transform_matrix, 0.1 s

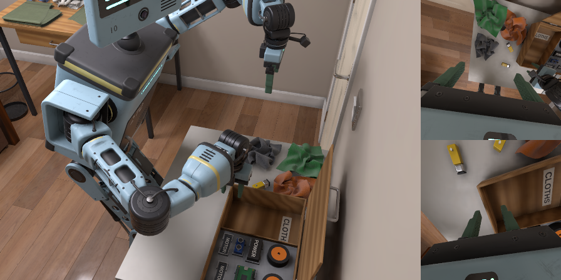R 465 -159 121, 0 0 -100, 100 -7 0, 44. L 522 110 386, 0 0 -100, 0 -100 0, 110. Base. Camera 643 -932 1096, -22 69 -69, 96 29 -2
right matrix: 0.065 0.998 0.001 0.465 0.998 -0.065 -0.002 -0.159 -0.002 0.002 -1.000 0.121; gripper: 0.044
left matrix: 1.000 0.000 0.000 0.522 0.000 -1.000 0.000 0.110 0.000 0.000 -1.000 0.386; gripper: 0.110
base: 0.000 0.000 0.000

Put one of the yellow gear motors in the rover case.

right matrix: 0.080 0.997 0.001 0.445 0.997 -0.080 0.000 -0.113 0.000 0.001 -1.000 0.120
left matrix: 1.000 0.000 0.000 0.522 0.000 -1.000 -0.001 0.110 0.000 0.001 -1.000 0.385
